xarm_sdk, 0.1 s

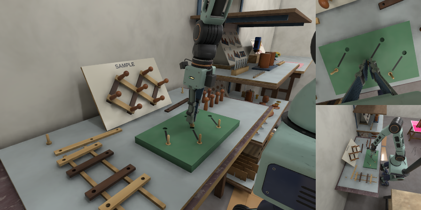R 373 -99 800, 11 0 -99, 1 -100 0, 7. Base. Camera 63 422 1073, 63 -69 -36, -74 -67 0
arm.set_servo_cartesian([373.0, -99.3, 800.3, -179.9, -6.4, 0.6])
arm.set_gripper_position(40)
base.move(0.0, 0.0, 0.0)

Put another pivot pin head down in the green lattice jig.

arm.set_servo_cartesian([373.0, -99.3, 798.3, -179.9, -6.4, 0.6])
arm.set_gripper_position(0)
base.move(-0.2, 0.0, 0.0)
